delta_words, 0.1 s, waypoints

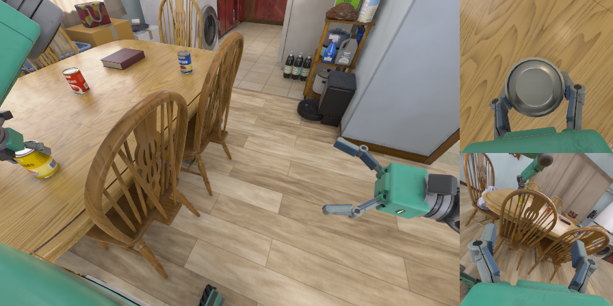R 183 287 222, -91 7 40, 36 -28 89, 116. L -642 467 433, -19 90 39, 90 0 43, 76. Base. Head 22 46. Camera 1308, 0 73 69, 100 0 0

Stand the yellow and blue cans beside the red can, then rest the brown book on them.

R right 0 tipaway 0 L up 5 tipaway 0 close 9 B500500500
